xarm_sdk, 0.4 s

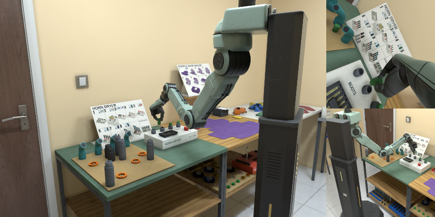R 698 -392 166, 2 -34 -94, 100 5 0, 5, tips 19 39 148, 21 74 150, 8 53 76, -13 51 67. Base. Camera -232 968 584, 54 -82 -21, -84 -55 -2
arm.set_servo_cartesian([698.0, -391.7, 165.9, -180.0, 19.9, 92.7])
arm.set_gripper_position(40)
arm.move_thumb(19.4, 39.0, 148.5)
arm.move_index(21.1, 73.8, 149.9)
arm.move_middle(8.4, 53.3, 76.0)
arm.move_ring(-13.5, 50.6, 67.5)
base.move(0.0, 0.0, 0.0)

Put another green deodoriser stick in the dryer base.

arm.set_servo_cartesian([687.5, -414.7, 152.8, -179.9, 20.3, 93.2])
arm.set_gripper_position(0)
arm.move_thumb(21.5, 56.9, 142.9)
arm.move_index(23.9, 56.4, 144.2)
arm.move_middle(8.4, 53.3, 75.9)
arm.move_ring(-13.5, 50.4, 68.0)
